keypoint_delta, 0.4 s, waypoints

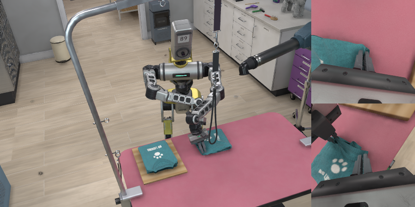R 144 1269 1449, -16 77 -62, -85 20 48, 5. L 180 1268 1318, 27 93 -26, -95 22 -22, 6. Base. Camera 2189, -4 57 82, 100 8 0

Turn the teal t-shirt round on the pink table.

R500504500506499497498501502 L500505498511498504500499501 B500500500
